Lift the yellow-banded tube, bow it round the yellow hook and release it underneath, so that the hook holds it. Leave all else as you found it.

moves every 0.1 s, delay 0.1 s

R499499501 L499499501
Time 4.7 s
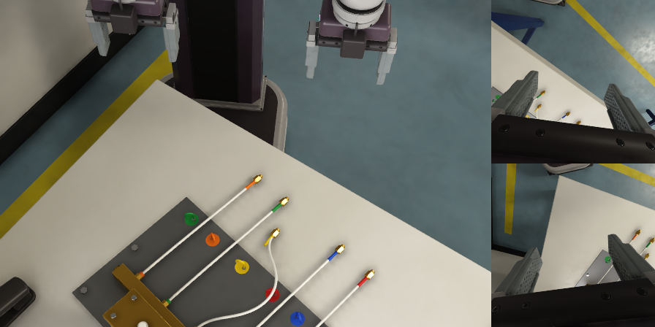C558 R459703426500600501599501488094e440612483 L536709420499600500599501488094e527611476

B500502498
B500506492
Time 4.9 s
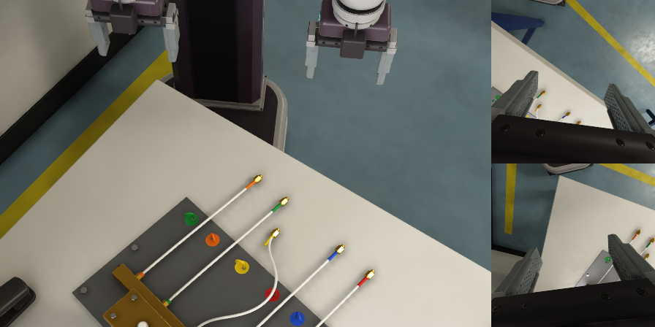C558 R459703426500600501599501488094e440612483 L536709420499600500599501488094e527611476

B500511485
B500517477
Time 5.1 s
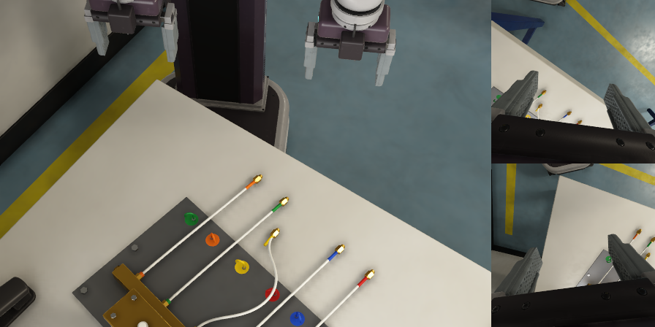C558 R459703426500600501599500487094e440612484 L536709419500600500599500486094e527611475

B499524470
B499529463
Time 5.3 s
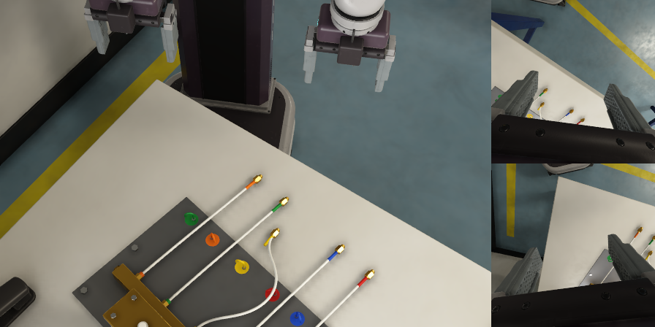C558 R459703427500600501599500483094e442612484 L535709417500600500598500483094e529611473

B500534455
B501539449
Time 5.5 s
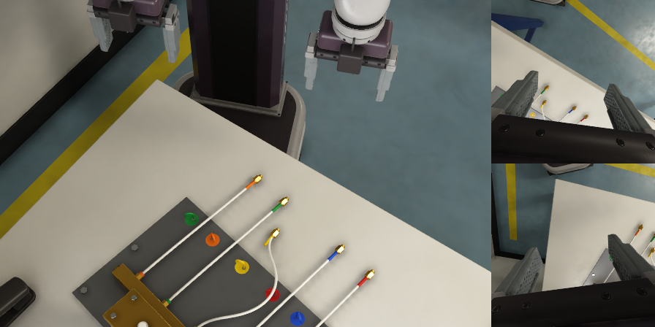C558 R460703428500600501597500475094e448612487 L535709411500600500597500475094e534611467

B501543444
B501547438
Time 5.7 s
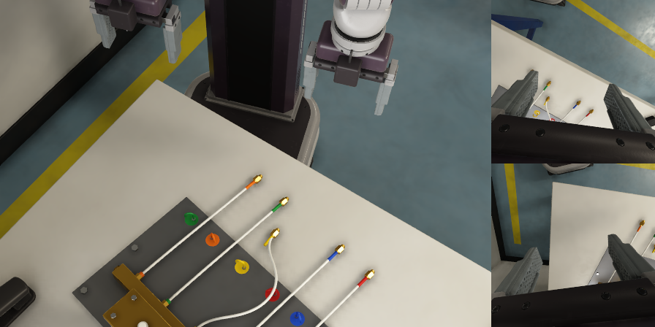C558 R461703428500600501595500469094e451612487 L535709407500600500595500469094e536611464

B501552432
B501555428
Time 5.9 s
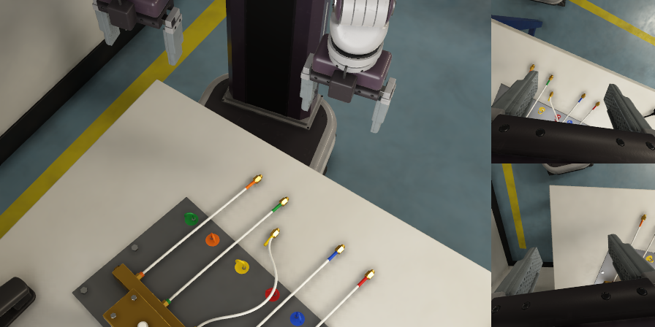C558 R461703428500600501592500460094e457612488 L533709400500600500591500460094e540611457

B501557426
B502560422
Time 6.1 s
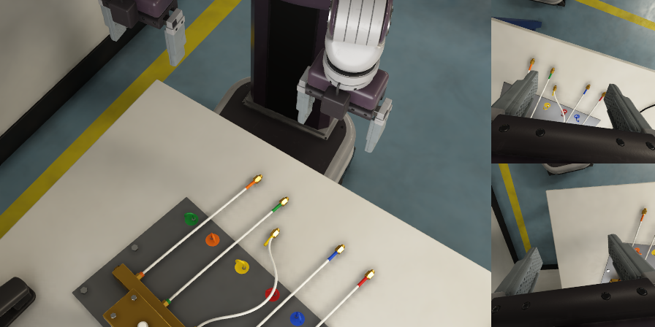C558 R463703429500600501587500450094e465612489 L531709393500600500586501450094e543611449

B502561420
B502563418
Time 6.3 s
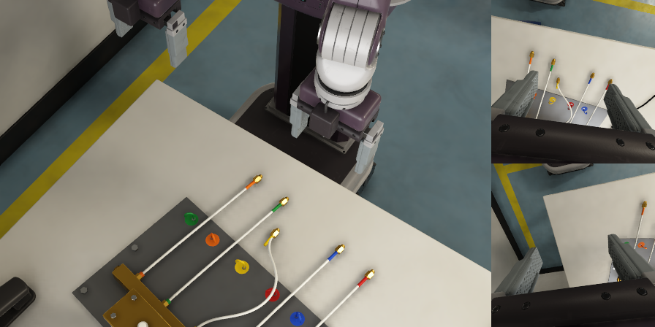C558 R464703430500600501578500437094e478612488 L526709384500600500578501437094e548611435

B502563417
B503563417
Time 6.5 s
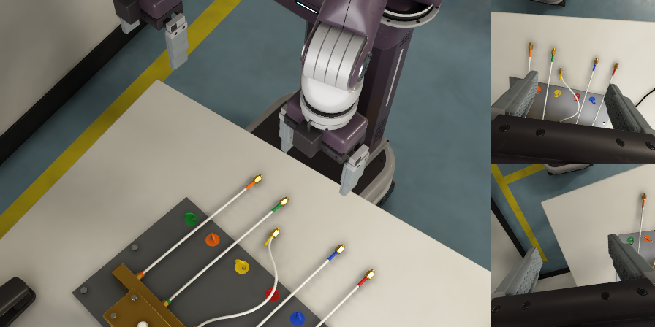C558 R465703430500600501572500430094e482612487 L523709378500600500571501430094e549611430

B503563418
R500500500 B502561420
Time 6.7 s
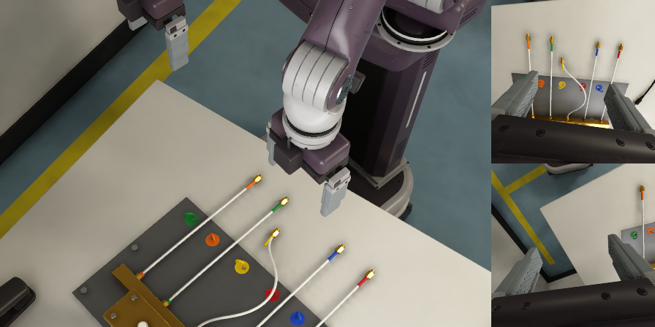C558 R467703430500600501562500422094e491612485 L517709372500600500562501422094e549611419

B502561420
B502559424
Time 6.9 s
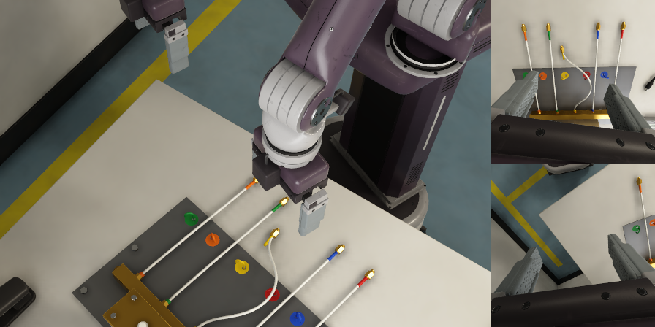C558 R468703430500600501552500415094e499612482 L511709366500600501552501415094e549611409

B501556428
B501551432
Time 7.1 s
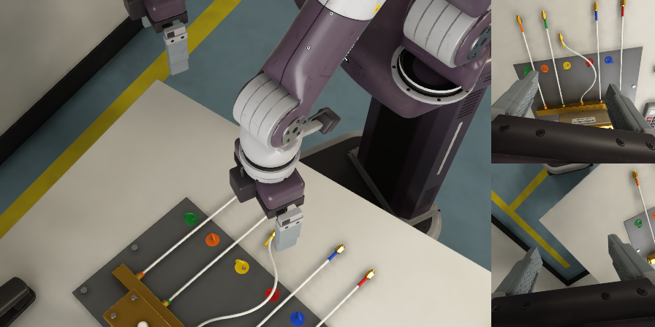C558 R470703429500600501542501409094e506612477 L505709361500600501542501409094e547611400

B501549435
B501545441
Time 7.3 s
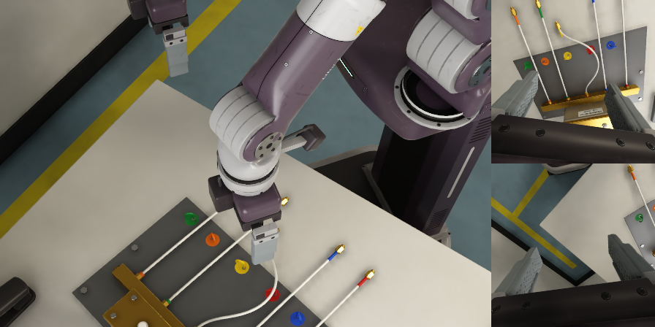C558 R471703429500600501532501405094e512612473 L498709357500600501532501405094e545611392

B500541447
B500536454
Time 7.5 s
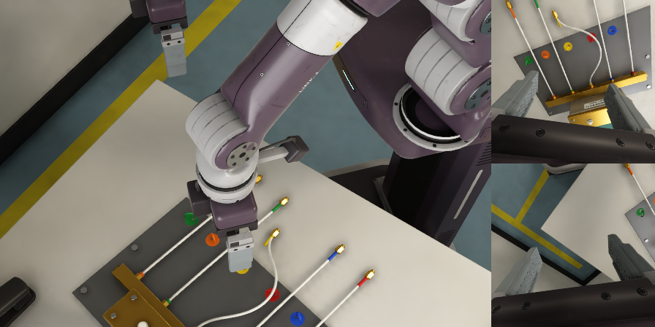C558 R471703429501600501524500403094e517612469 L493709355500600501524501403094e542611385

B500530461
B500525467
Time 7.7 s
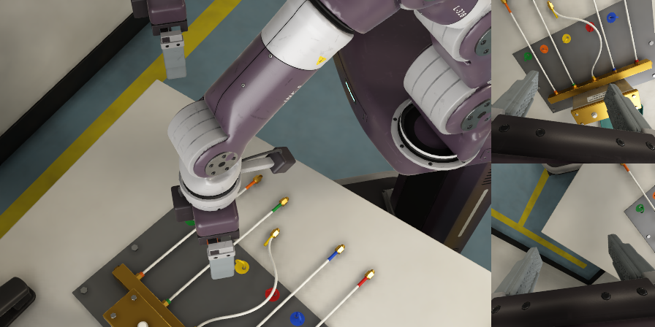C558 R472703428501600501517501402094e520612465 L488709353500600501517501401094e539611379

B500519475
B500514482
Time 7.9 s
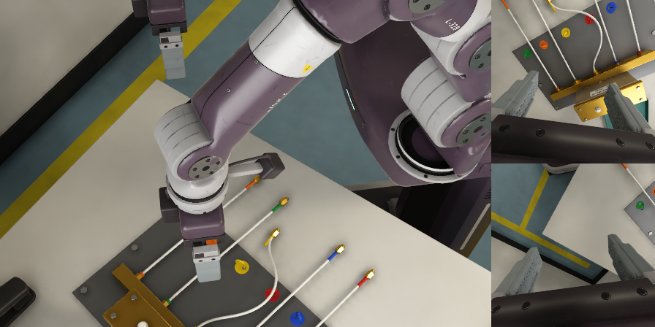C558 R472703428501600501513501401094e522612462 L485709352500600501513501401094e537611376

B500507490
hold
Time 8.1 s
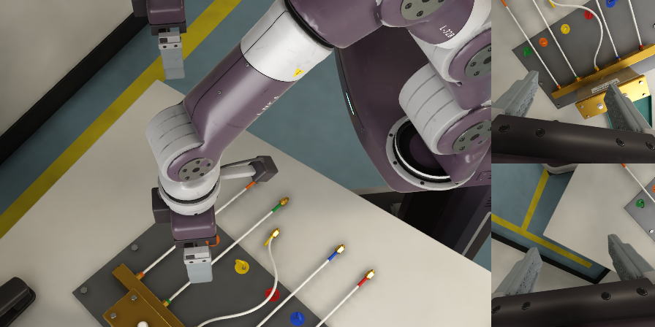C558 R472703428501600501510501401094e524612460 L483709352500600501510501401094e536611374

hold
hold
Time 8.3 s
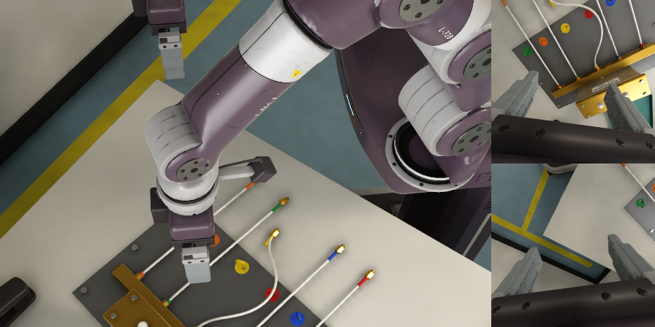C558 R473703428501600501510501401094e524612460 L483709352500600501510501400094e535611373

hold
hold
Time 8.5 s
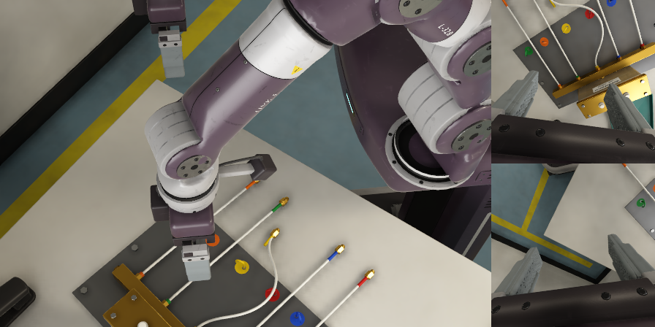C558 R472703429501600501510500401094e524612460 L483709352500600501510501400094e535611373

L506502499503498502494
L512505498506495504482
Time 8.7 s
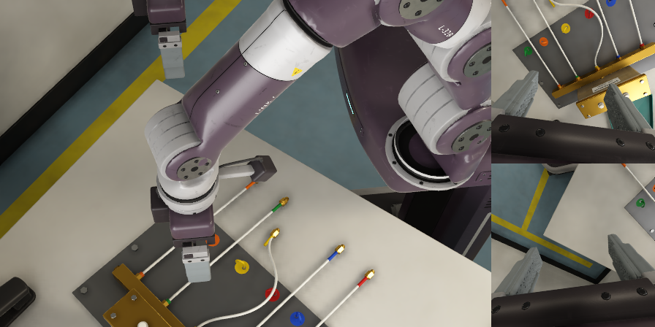C558 R472703428501600501510501401094e524612460 L483709352500600501510501401094e535611373

L517508496509493505500
L520511494511492506489
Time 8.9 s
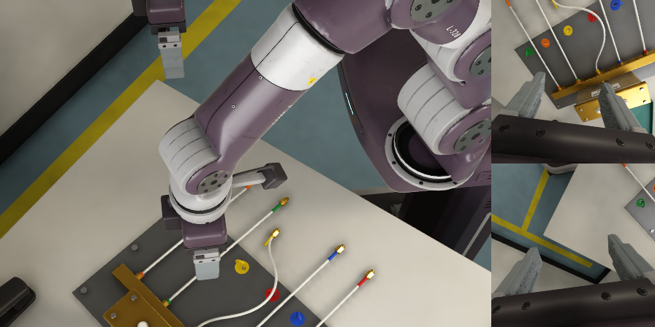C558 R472703428501600501510500401094e524612460 L486711351496600507515507401076e537610372

L520512493512491507500
L520513493512490506488
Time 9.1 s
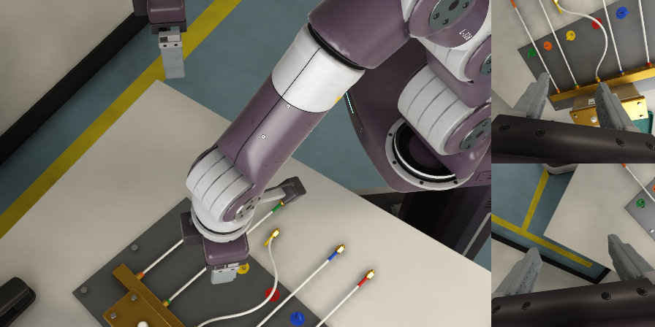C558 R473703429501600501510500401094e524612460 L491714350490598515520517404065e539610369

L520514494512490506500
L519514495512490507489
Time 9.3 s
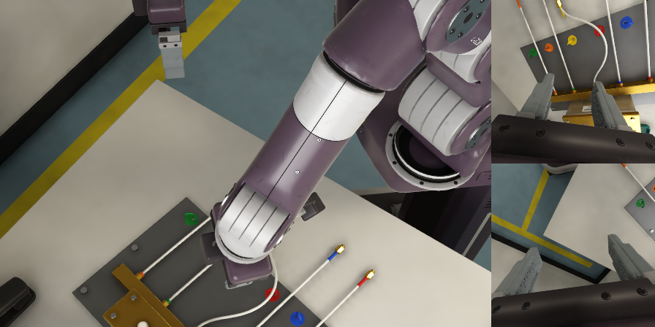C558 R472703428501600501510500401094e524612460 L495717348484596524527527408053e541611366

L518514495512491507500
L518515494512491507488
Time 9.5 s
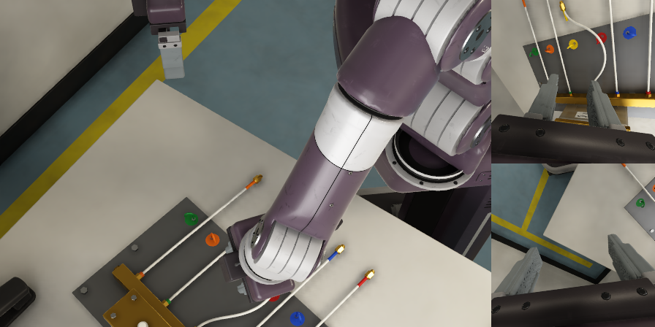C558 R472703428501600501510500401094e524612460 L499720346477592531532537413042e542613362

L518516494512490506500
L517516494512490506494
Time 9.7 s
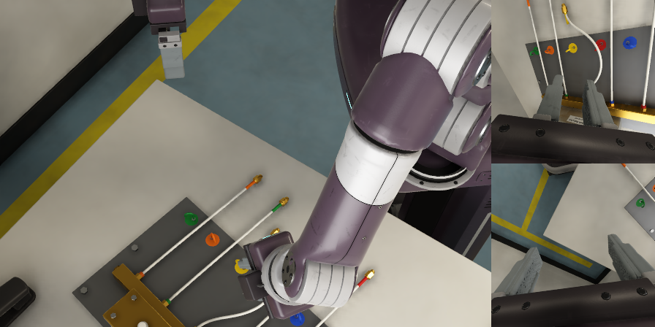C558 R472703428501600501510500401094e524612460 L502724345469587538535547419030e543616356

L516516495512490507500
L515516495511491507500
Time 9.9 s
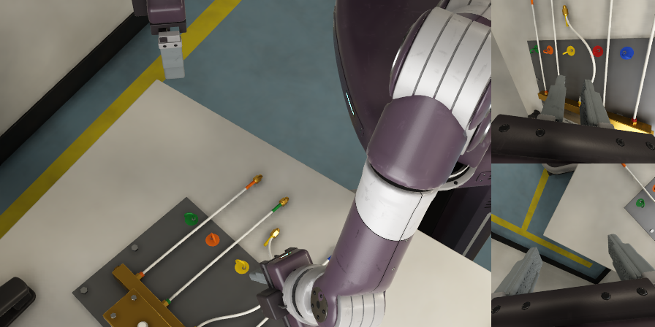C558 R472703428501600501510500401094e524612460 L506728343462582543539556427024e545619350

L515515495510492506500
L512512496509492505500
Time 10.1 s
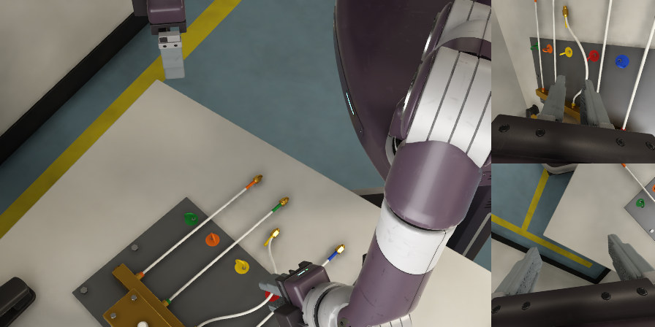C558 R473703428501600501510500401094e524612460 L509731342455576547540565435024e547624343

L509509498506494503500
L506506499504497502500
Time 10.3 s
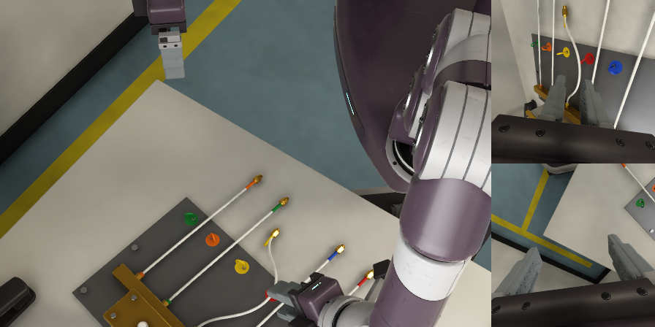C558 R473703428501600501510501401094e524612460 L511734341449571549541570442024e550628338

hold
L501500501500499500500
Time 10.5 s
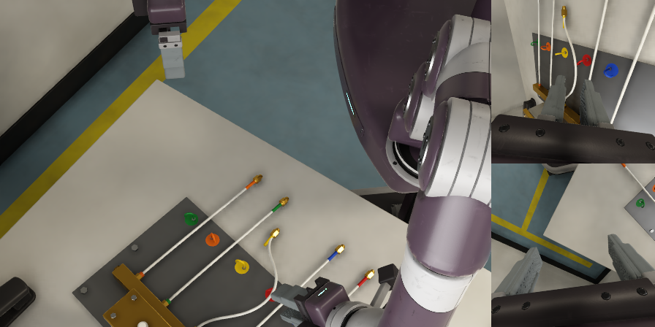C558 R473703428501600501510501401094e524612460 L512735340448569550541572444024e551631335

L501499501
hold
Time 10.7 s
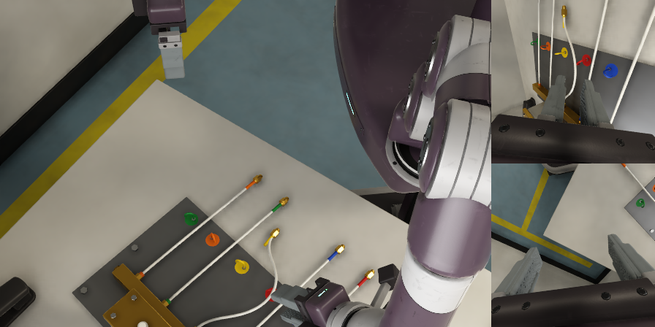C558 R473703428501600501510501401094e524612460 L512735340447569550542572444024e551631335

hold
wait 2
L501498501
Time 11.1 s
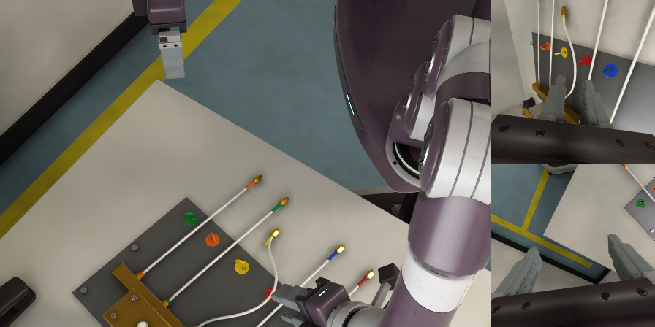C558 R473703428501600501510501401094e524612460 L512735340447569550542572444024e551631335

hold
hold
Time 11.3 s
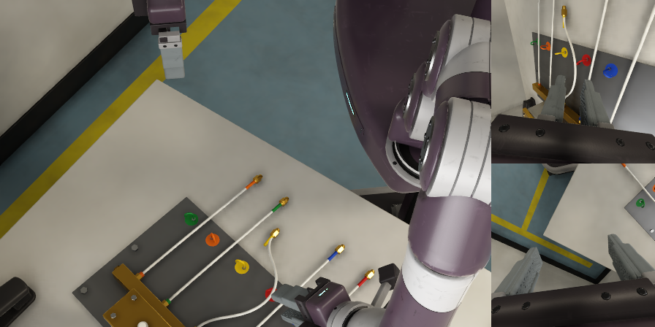C558 R473703428501600501510501401094e524612460 L513735340448569550542572444024e551631335

hold
L495504500501500500494
L490509499503500501500
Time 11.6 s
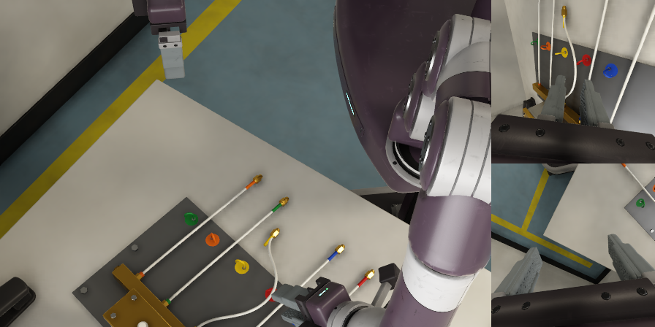C558 R473703428501600501510501401094e524612460 L513735340448569550542572444024e551631335

L487512500503500501500
L486512502503500501500
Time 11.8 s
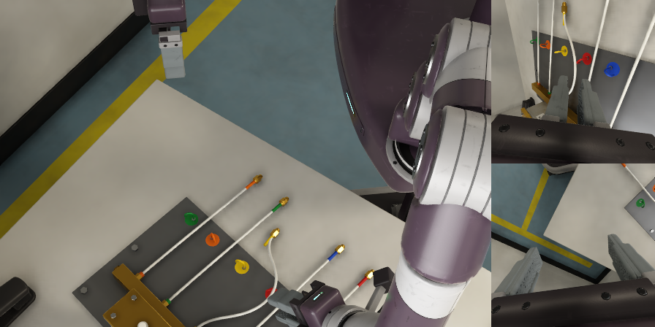C558 R473703429501600501510501401094e524612460 L510737340447568551541573446018e549633333

L488511504503500501500
L491509506502500501500
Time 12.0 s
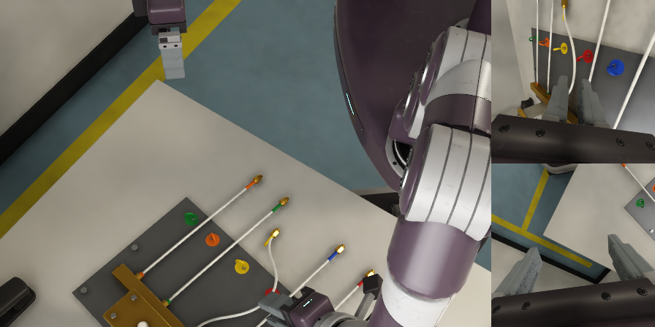C558 R472703428501600501510501401094e524612460 L507740340447566553541575448018e547637331

L494506505501499500500
L497503504501499500500
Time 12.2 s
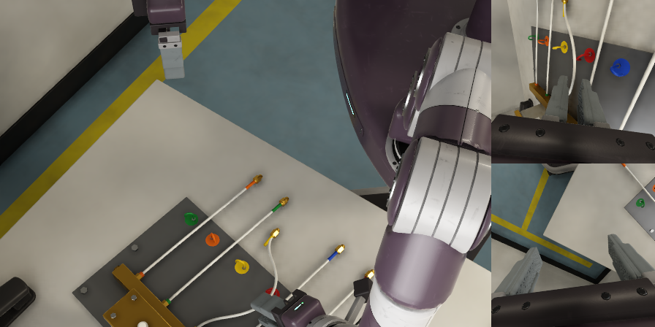C558 R472703428501600501510501401094e524612460 L504743341447565555540576449018e544640330

L499501503
hold
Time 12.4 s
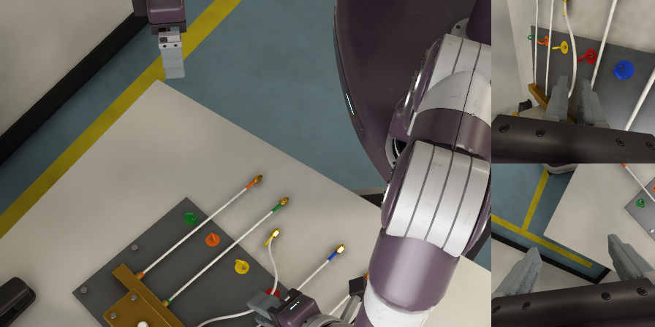C558 R472703428501600501510501401094e524612460 L504743342447564555541577450018e544641330

hold
L501499501500500500482
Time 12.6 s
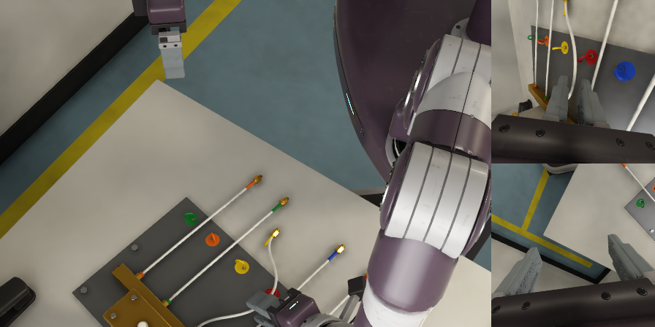C558 R473703428501600501510501401094e524612460 L503744342446564555541577450018e544641330

hold
hold
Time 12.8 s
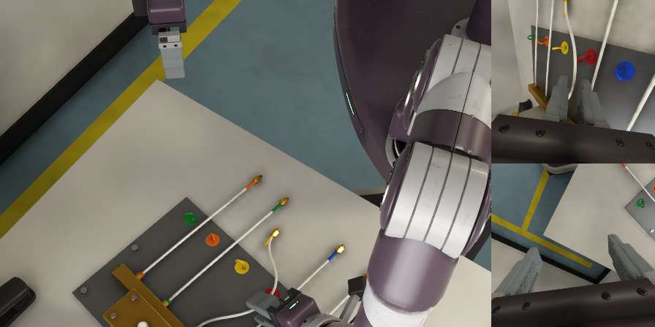C558 R473703428501600501510501401094e524612460 L503744342446564555541577450007e544641330

hold
hold
hold
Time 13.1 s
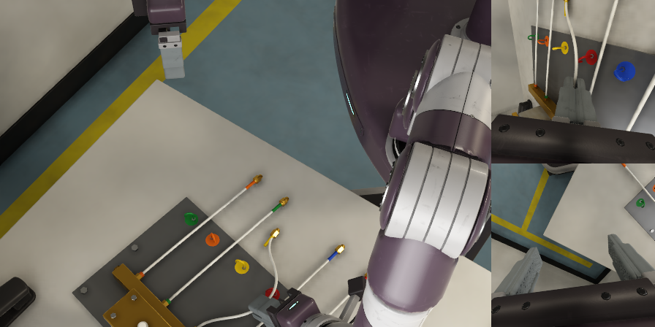C558 R472703428501600501510501401094e524612460 L503744342446564555541577450003e544641330

hold
hold
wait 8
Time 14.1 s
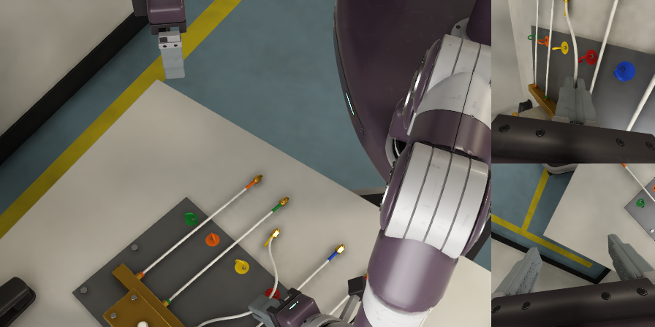C558 R472703428501600501510501401094e524612460 L503744342446564555541577450003e544641330

hold
hold
